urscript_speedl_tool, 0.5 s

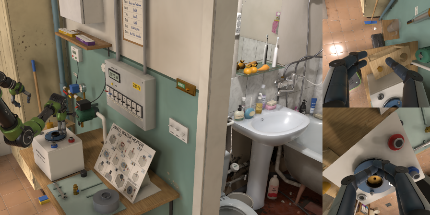R -563 970 1855, 0 100 -1, 14 -1 -99, 0, tips 0 -5 142, 12 1 144, -12 6 145. L -867 886 2090, 11 94 33, 91 -22 35, 42, tips 0 30 146, 12 -28 146, -12 -29 147. Base. Camera 1207, 0 40 92, 100 -1 0

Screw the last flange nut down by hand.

speedl(in_tool([-0.001, 0.000, -0.008, 0.01, 0.00, -0.05]), a=5) # right
rq_move(224) # right
set_thumb([0.000, -0.048, 0.020]) # right
set_index([0.000, 0.035, 0.012]) # right
set_middle([0.000, 0.032, 0.013]) # right
speedl(in_tool([0.000, 0.000, 0.000, 0.00, 0.00, 0.00]), a=5) # left
rq_move(170) # left
set_thumb([0.000, 0.000, 0.000]) # left
set_index([0.000, 0.000, 0.000]) # left
set_middle([0.000, 0.000, 0.000]) # left
set_base([0.000, 0.000, 0.000])
